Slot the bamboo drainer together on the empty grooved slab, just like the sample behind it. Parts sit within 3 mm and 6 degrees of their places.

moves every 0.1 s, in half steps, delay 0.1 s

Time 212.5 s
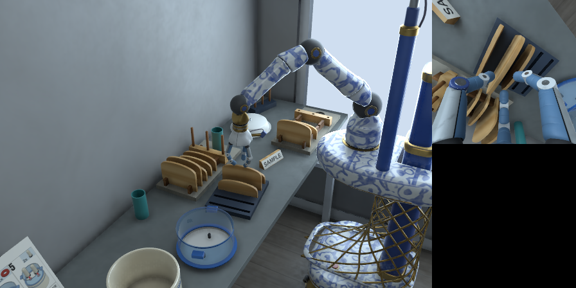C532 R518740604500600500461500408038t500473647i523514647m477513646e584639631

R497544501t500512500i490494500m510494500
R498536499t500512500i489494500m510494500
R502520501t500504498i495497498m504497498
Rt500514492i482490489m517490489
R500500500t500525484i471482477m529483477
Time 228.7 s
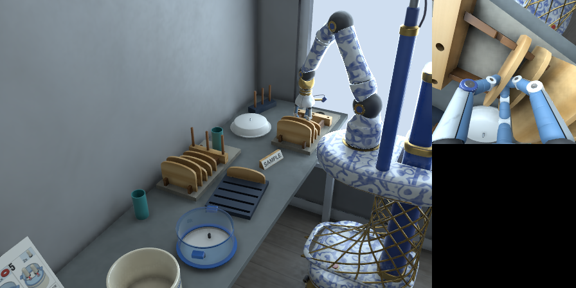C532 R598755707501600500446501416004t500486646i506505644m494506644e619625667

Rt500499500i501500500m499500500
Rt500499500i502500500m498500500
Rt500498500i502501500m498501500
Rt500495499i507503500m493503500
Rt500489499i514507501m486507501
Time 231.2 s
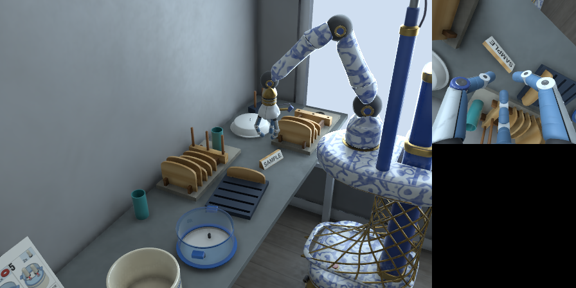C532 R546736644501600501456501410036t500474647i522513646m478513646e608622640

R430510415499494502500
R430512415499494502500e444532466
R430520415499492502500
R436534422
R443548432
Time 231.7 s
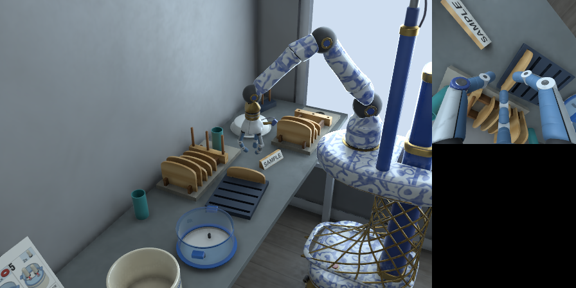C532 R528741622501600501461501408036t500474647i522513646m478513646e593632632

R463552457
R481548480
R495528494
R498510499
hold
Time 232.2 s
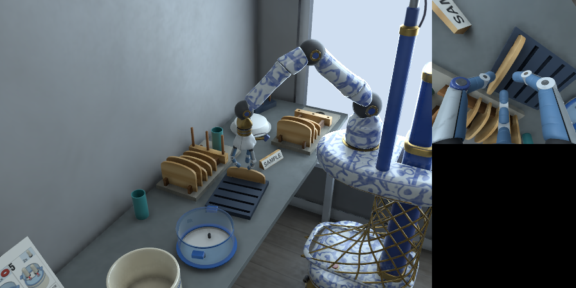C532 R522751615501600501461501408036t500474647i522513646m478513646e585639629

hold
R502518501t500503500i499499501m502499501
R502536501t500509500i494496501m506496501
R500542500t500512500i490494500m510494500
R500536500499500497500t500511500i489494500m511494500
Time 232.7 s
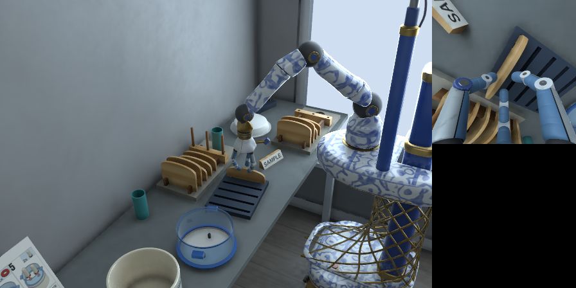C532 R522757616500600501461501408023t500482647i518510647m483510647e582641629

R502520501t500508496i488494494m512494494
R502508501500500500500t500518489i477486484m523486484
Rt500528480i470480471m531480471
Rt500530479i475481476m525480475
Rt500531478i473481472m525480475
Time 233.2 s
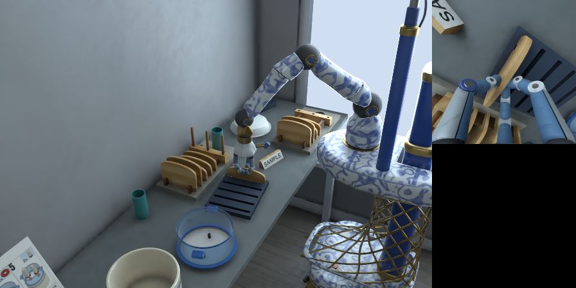C532 R523760616501600500461501408004t500487645i505507642m495507643e581643629

R500494500t500529479m528480471
R500474500i473481472
R501450503
R505422506
R508402509
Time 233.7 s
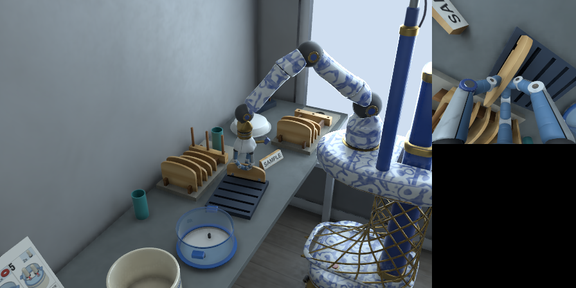C532 R523750616501600500461501408004t500487645i505507642m495507643e586638630

R512392514
R520394523
R530402539
R543414551501502498500
R553438567500504500500
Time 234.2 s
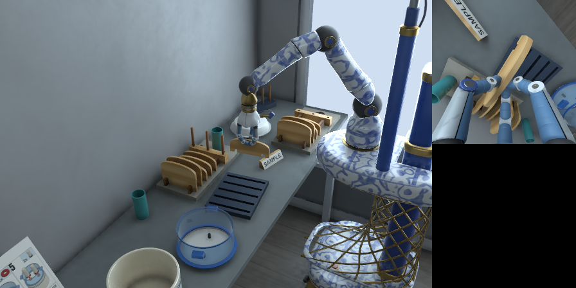C532 R529724624500600500461500408004t500487645i505507642m495507643e602625634

R562462578500506500500
R568482586501506498500i473480472
R571492587501506498500
R571496589501504498500
R571496589501504498500
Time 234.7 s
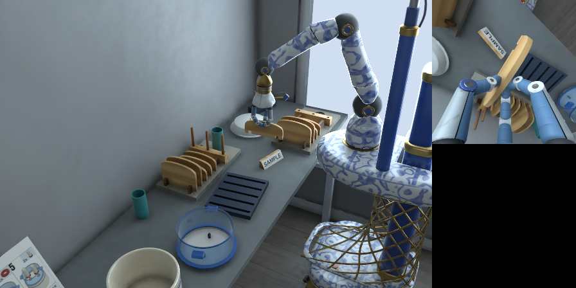C532 R547718645500600500456500410004t500487645i505507642m495507643e619618638

R569498588501504498500
R569498588501504498500
R571496589501504498500
R571496587501504498500
R571496587503504499500
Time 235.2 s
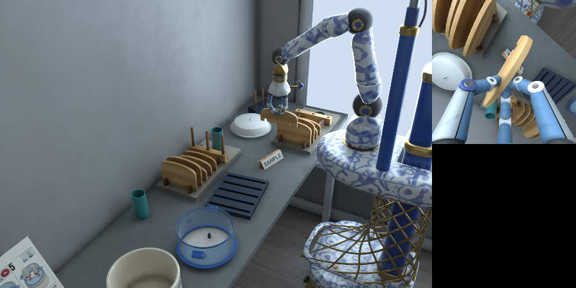C532 R566718668500600499453499412004t500487645i505507642m495507643e630615640

R571496589503504499500
R570496586501504498500
R570498586500506500500
R570498586
R570498586503504499500
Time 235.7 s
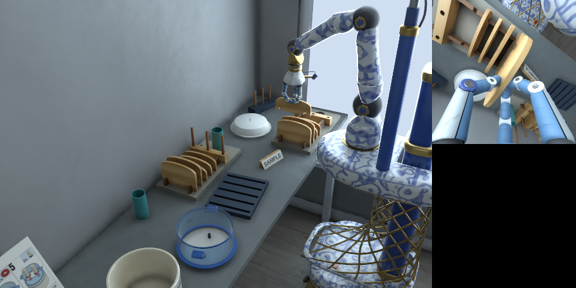C532 R584717691500600499449499414004t500487645i505507642m495507643e635614642

R570506586501506498500
R568518586501508498500
R560544577
R550568562
R533586544
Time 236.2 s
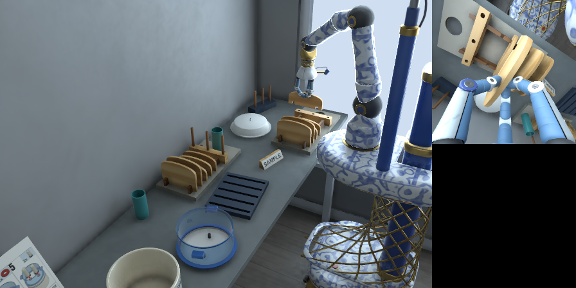C532 R601726711500600498446499416004t500487645i505507642m495507643e631617652

R521592527
R510582514e462524543
R503562505e470518530
R498532499
R501510498
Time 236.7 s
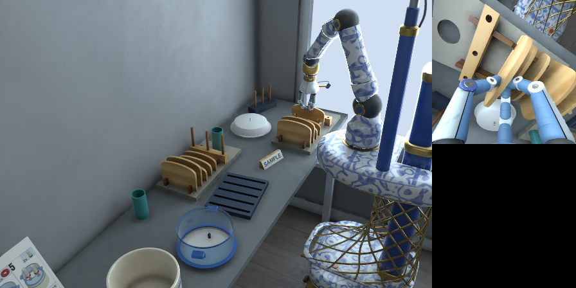C532 R604744715501600499446499416004t500487645i505507642m495507643e623622663

hold
hold
hold
hold
R497514501
R497528503
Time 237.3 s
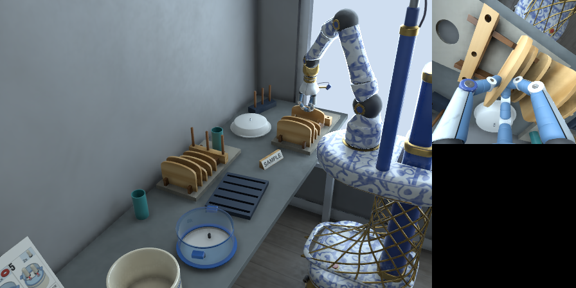C532 R604745715500600499446499416004t500487645i505507642m495507643e622622664

R499532502
R500528500
R500524500
R500520500
R500522500
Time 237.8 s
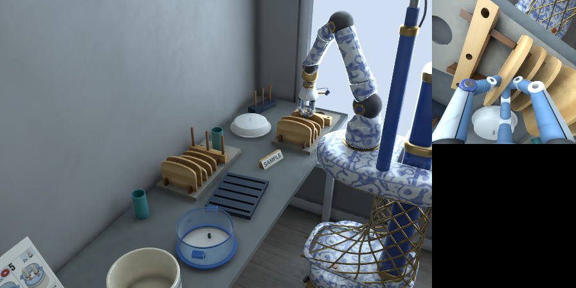C532 R604752716501600499446499416004t500487645i505507642m495507643e619625668

R500524500
R500518500
hold
hold
R500502500t500522486i478484481m522484480
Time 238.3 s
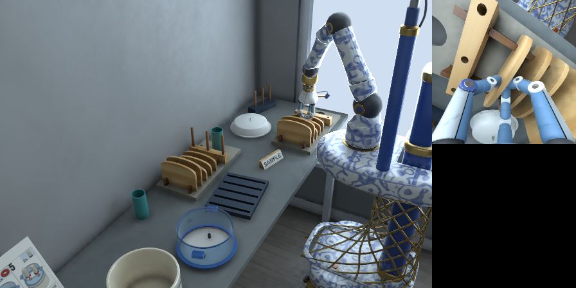C532 R604756716500600499446500416004t500487645i505507642m495507643e618627671

Rt500508496i492494495m508494495
Rt500499500i500500501m499500500
Rt500499500i501501500m499501500
Rt500499500i501501500m499501500
Rt500499499i502501499m499500499
Rt500497499i502501499m498501499
R500496500
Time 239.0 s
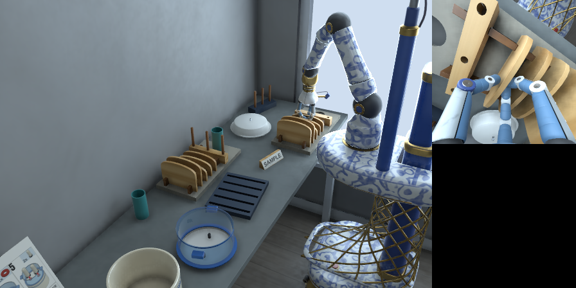C532 R604756716501600499446500416010t500484645i508509643m492509643e618627671

R500476500i501500500
R498450499t500501500
R487424494t500500501i504500502m496501502
R471414485t500499502i505501503m494501503
R446426471499502502500t500497502i507501503m493501503
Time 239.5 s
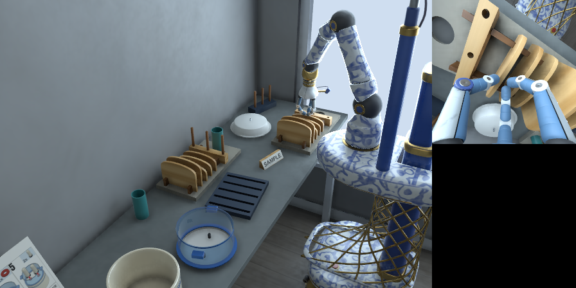C532 R602744715500600499446500416015t500482645i511509643m489510643e623621661

R423446459499504502500i506501502m495501502
R408466453501506504500m496500501
R403480449501506504500t500499500i503501501
R401488446499506504500t500499500m498500501
R401490446499506504500
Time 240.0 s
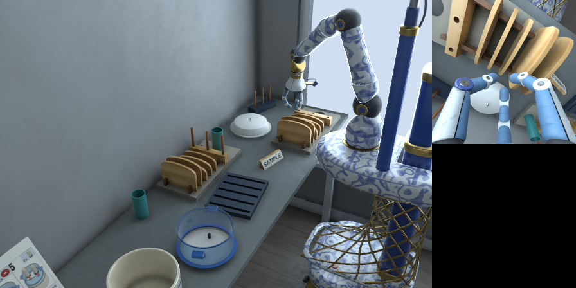C532 R581733703498600500442499418025t500479646i518511646m482510646e620620653

R403494447501506504500
R410500451501506504500
R435514465499504504500e465512491
R462524480499502504500
R486518491
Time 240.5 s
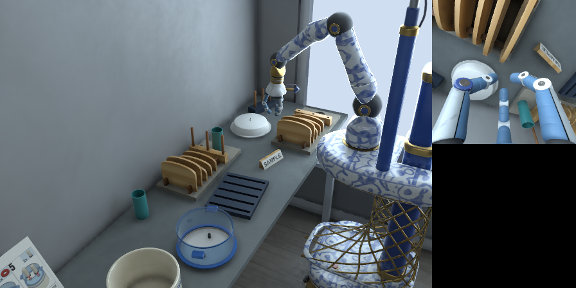C532 R559734692496600501439498421026t500479646i518511646m481511647e611622651

R496506499
hold
hold
B500501500
B500505500
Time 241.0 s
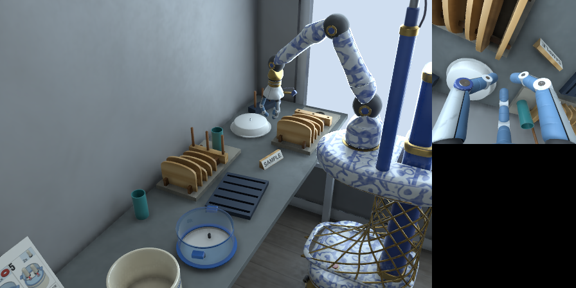C532 R558735691495600501438497421026t500479646i518511646m481511647e611623651

B500510500
B500515500
B500520500
B500525499
B500530499
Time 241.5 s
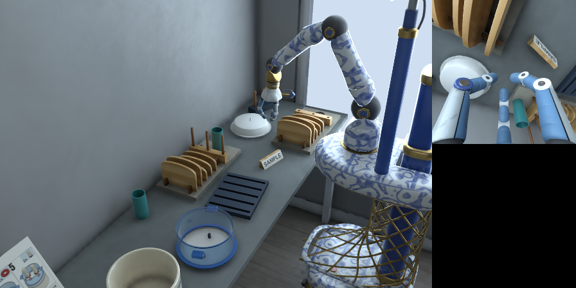C532 R553735684495600501438497421027t500479646i518511646m481511647e607623643

B500535500
B500539500
B500543499
B500546499
B500549500
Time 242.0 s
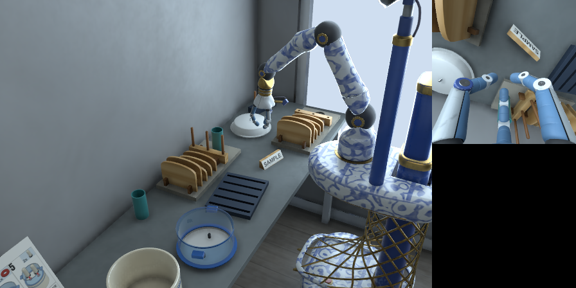C532 R543735666495600501438497421027t500479646i518511646m481511647e596623625

B500552500
B500554499
B500556499
B500557499
B500558499
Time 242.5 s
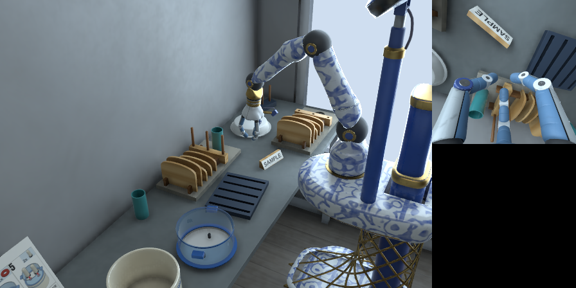C532 R528735641495600501438497422027t500479646i518511646m481511647e581623601

B500558499
B500558500
B500558500
B500556499
B500555499
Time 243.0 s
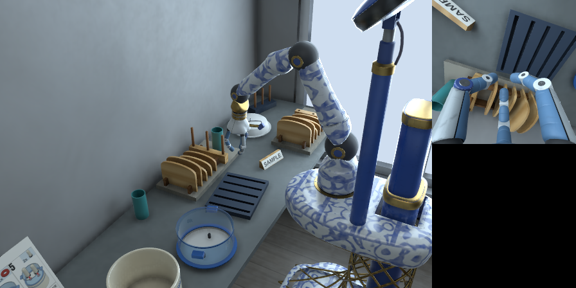C532 R513735615495600501438497422027t500479646i518511646m481511647e566623575

B500553499
B500550499
B500547500
B500543500
B500540500
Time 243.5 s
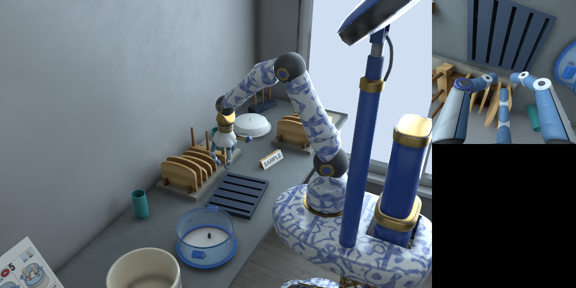C532 R499735593495600501438497422027t500479646i518511646m481511647e552623552

B500536499
B500532499
B500527499
B500522500
B500517500
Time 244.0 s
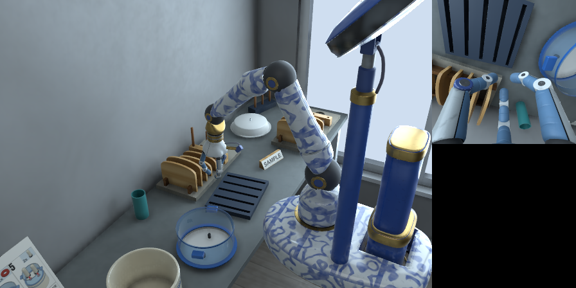C532 R491735580495600501438497422027t500479646i518511646m481511647e544623539

B500512500
B500506500
hold
hold
hold
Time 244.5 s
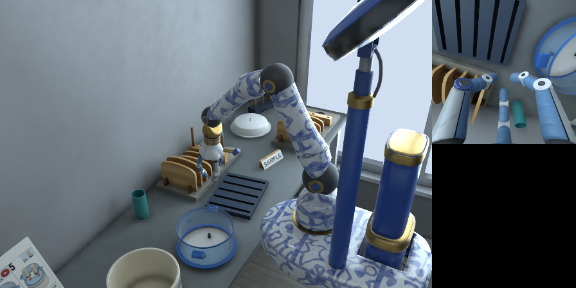C532 R490735577495600501438497422027t500479646i518511646m481511647e543623536

hold
R496476499t500497500i502501500m498501500
R486454498t500492500i507504500m493504500
R456446495t500487500i512506500m489507500
R425452493499502502500t500484500i515508500m486508500
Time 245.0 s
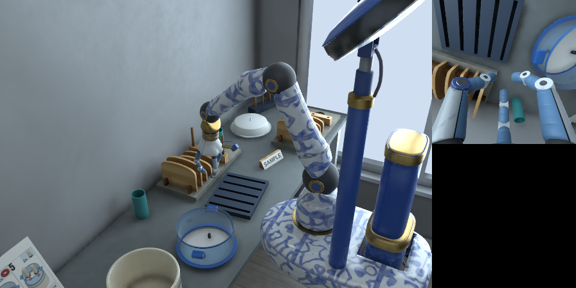C532 R486728577495600501438497422041t500471646i524514646m476514647e544622535

R403476489501504503500t500484500i515509500m485509500
R395500486501504504500t500489500m489506500
R391516487501504504500
R390524489501504504500
R391526487501504504500
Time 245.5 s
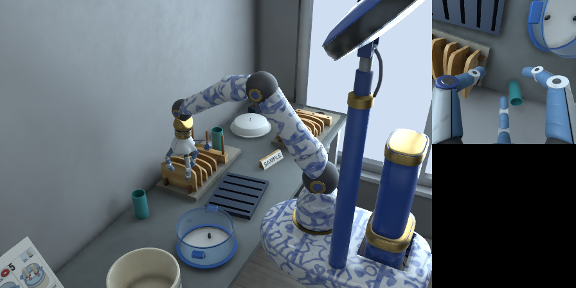C532 R458727574493600502435497424074t500455647i539523646m461522647e528631536

R391526487501504504500
R391526487500504506500
R393528488502504507500
R397532489502504507500
R402536491501504504500
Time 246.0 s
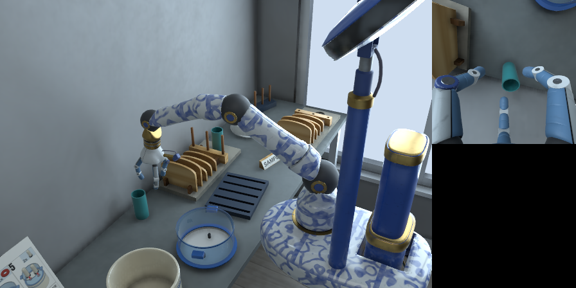C532 R430734570490599503432495426074t500455647i539523646m461523647e509651538

R426538494
R453538496
R480522498
R494508500
hold
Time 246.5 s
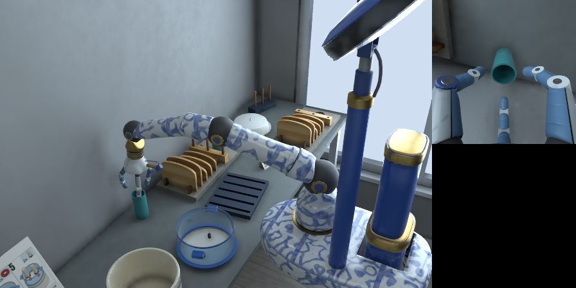C532 R419741569489599503432495427074t500455647i539523646m461523647e501666540

hold
R500524500499500502500t500503500i498498500m503498500
R502548501t500508500i493496500m507496500
R502556501t500512500i490494500m511494500
R500546500t500512500i490494500m511494500
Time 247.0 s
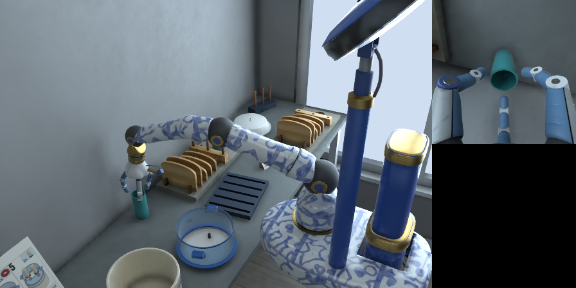C532 R419749569489599503432494427060t500462647i533519647m467519647e500668540

R500526500t500512500i490494500m511494500
Rt500502499i498498499m503498499
Rt500505498i492495497m509494496
Rt500510496i485491494m516490493
Rt500512496i485491494m516490493
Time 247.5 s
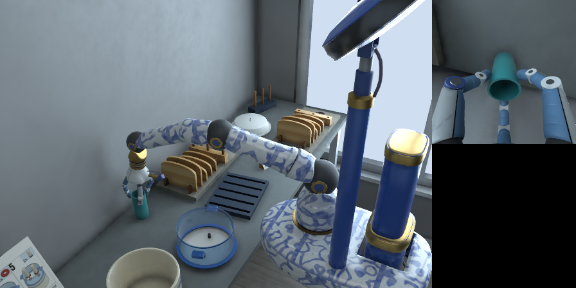C532 R419752569488599503432494427049t500468646i529516646m472516646e500669540

Rm516491494
hold
R500496500i485492495
R500478500
R502454501
R506424502
R510402503
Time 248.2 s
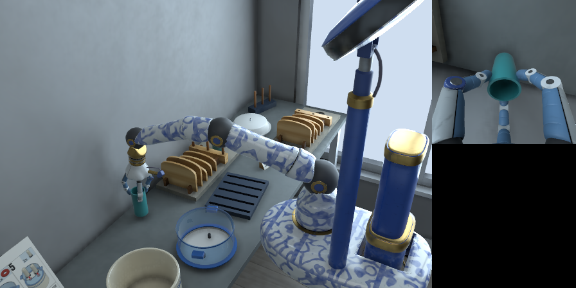C532 R419744570488599503432494427049t500468646i529516646m472516646e502665540

R518394503
R526396504e526446489
R538402506
R552408508
R571422514
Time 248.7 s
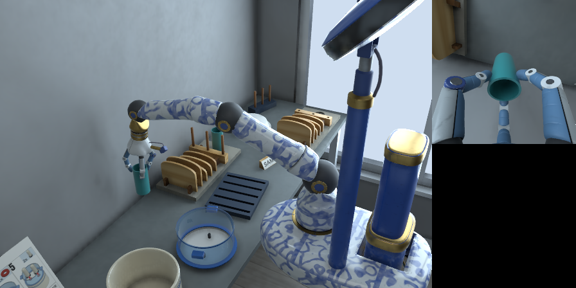C532 R427718571488599503432494427049t500468646i529516646m472516646e510649538

R585438516
R595460517
R602474517
R605482518501500498500
R607484520
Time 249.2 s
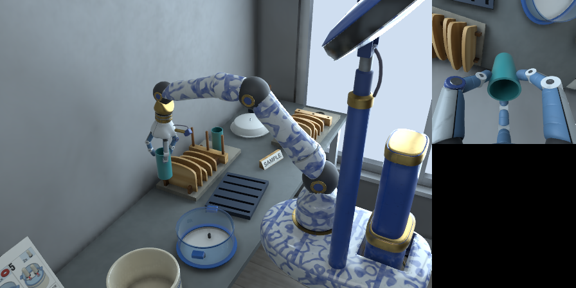C532 R452707575487599503432493427049t500468646i529516646m472516646e530629535

R605484520
R605484520
R605486518
R605492518
R601508519
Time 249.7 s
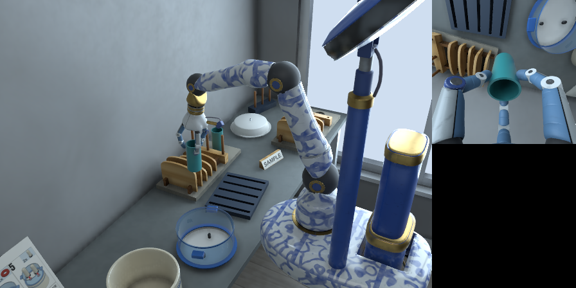C532 R480704580487599503432493427049t500468646i529516646m472516646e551618532

R589526517
R559538512
R529540507
R510528503
hold
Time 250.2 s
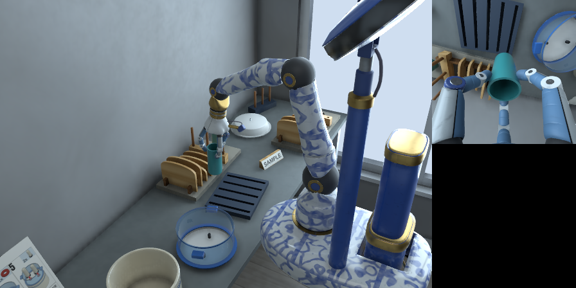C532 R494713582488599503432494427049t500468646i529516646m472516646e556617531

hold
hold
hold
B500497500
B500493500
R502498501 B500487500
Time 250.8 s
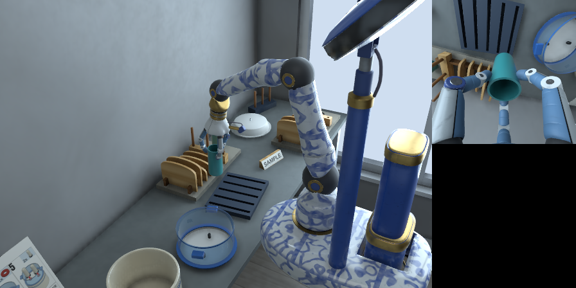C532 R494713583488599503432494427049t500468646i529516646m472516646e557617532

B500482500
B500477500
B500473501
B500468501
Ri484493495m516492494 B500463501
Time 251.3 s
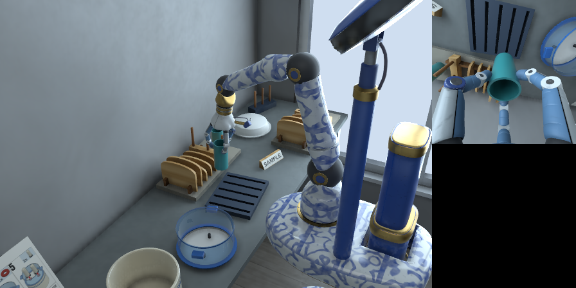C532 R501713594488599503432494427049t500468646i529516646m472516646e563617543

B500459500
B500455500
B500451500
B500448501
B500445501
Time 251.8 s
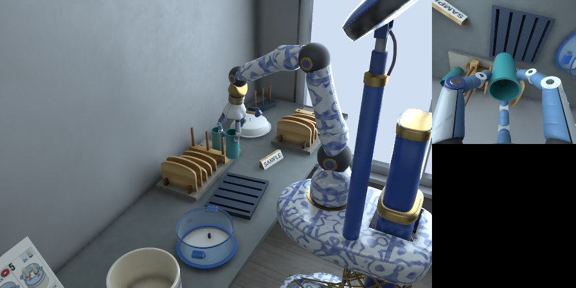C532 R513713615488599503432494427049t500468646i529517646m472517646e576617564

B500442501
B500440501
B501439501
B501438500
B500437500
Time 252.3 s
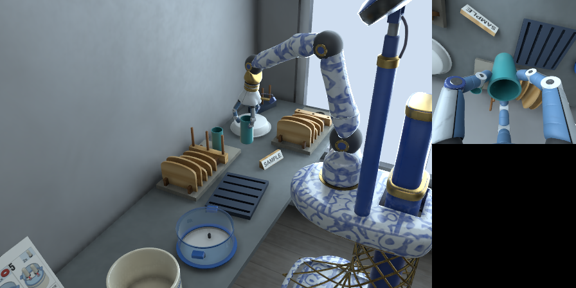C532 R529713642488599503432494427049t500468646i529517646m472517646e592617591

B500436501
B500436501
B500436501
B500437501
B500439501
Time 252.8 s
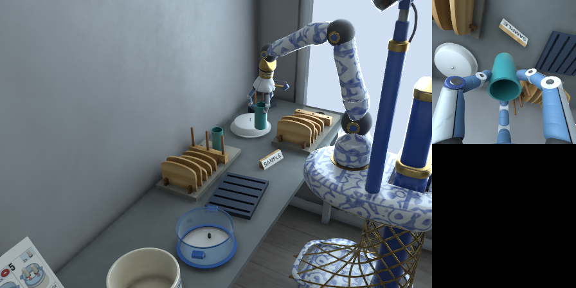C532 R546713671488599503432494427049t500468646i529517646m472517646e609617620

B500440501
B500442500
B500445500
B500448501
B500451501
